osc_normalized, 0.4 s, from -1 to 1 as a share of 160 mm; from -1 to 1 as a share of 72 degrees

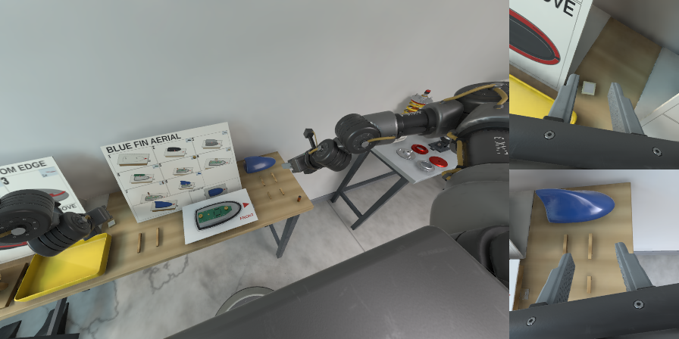R 512 -308 146, 65 14 -74, 21 -98 0, 50. L 540 392 88, 64 24 -73, 35 -94 0, 36. Base. Camera 124 -26 626, 63 -22 -75, -32 -95 0

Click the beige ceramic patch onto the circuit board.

[0.000, 0.000, 0.000, 0.000, 0.000, 0.000, 0.09, 0.039, 0.015, -0.145, 0.000, 0.000, 0.008, 0.34, 0.000, 0.000, 0.000]
